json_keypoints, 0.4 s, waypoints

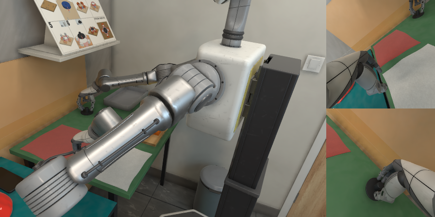R 821 -83 28, 0 1 -100, 91 41 0, 36, tips 14 25 134, 26 77 136, 7 77 135, -11 44 71. L 452 265 82, 0 -1 -100, -99 -16 0, 23, tips 14 -24 134, 16 -78 135, 7 -47 80, -11 -44 71. Base. Camera -118 771 696, 40 -79 -46, -86 -50 10
{"right": {"points": [820.5, -83.9, 148.1, 795.2, -94.7, 28.0, 846.0, -71.8, 28.2], "thumb": [14.3, 24.8, 134.4], "index": [25.9, 76.8, 135.6], "middle": [6.7, 76.7, 135.5], "ring": [-10.8, 43.5, 71.5]}, "left": {"points": [452.7, 265.4, 201.6, 431.2, 261.1, 81.7, 473.4, 268.0, 81.5], "thumb": [14.1, -23.6, 134.0], "index": [16.5, -78.0, 135.3], "middle": [6.8, -47.0, 79.9], "ring": [-10.6, -43.8, 71.2]}, "base": [0.0, 0.0, 0.000]}

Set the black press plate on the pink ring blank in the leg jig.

{"right": {"points": [820.5, -84.2, 148.6, 801.7, -92.0, 28.5, 839.5, -75.0, 28.6], "thumb": [15.7, 32.4, 134.5], "index": [26.0, 68.0, 135.7], "middle": [6.7, 69.6, 135.5], "ring": [-11.1, 43.5, 70.7]}, "left": {"points": [452.7, 265.5, 201.6, 431.3, 261.2, 81.7, 473.2, 268.0, 81.5], "thumb": [14.2, -23.7, 134.0], "index": [16.4, -78.8, 135.6], "middle": [7.1, -46.8, 79.6], "ring": [-10.5, -43.7, 71.2]}, "base": [0.3, 0.2, 0.000]}
